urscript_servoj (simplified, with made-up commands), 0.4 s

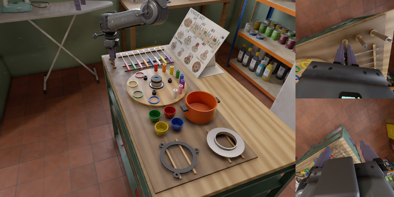R joints 25 -6 -14 79 1 -105 15, 554 -106 318, 0 0 -100, 0 -100 0, 94. L joints 7 13 -37 77 -45 -69 -109, 348 99 87, 0 0 -100, -14 -99 0, 11. Torso joints 771. Base. Camera 95 1215 735, 3 -76 -65, -100 -4 0
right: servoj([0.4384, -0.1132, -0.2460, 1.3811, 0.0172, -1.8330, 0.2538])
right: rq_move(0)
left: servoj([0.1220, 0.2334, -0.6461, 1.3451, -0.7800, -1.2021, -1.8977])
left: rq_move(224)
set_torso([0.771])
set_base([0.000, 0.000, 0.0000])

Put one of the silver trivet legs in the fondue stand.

right: servoj([0.4377, -0.1135, -0.2467, 1.3829, 0.0174, -1.8344, 0.2543])
left: servoj([-0.0023, 0.2733, -0.5252, 1.5138, -0.8799, -1.2693, -1.8805])
left: rq_move(255)
set_base([0.000, 0.000, -0.0001])
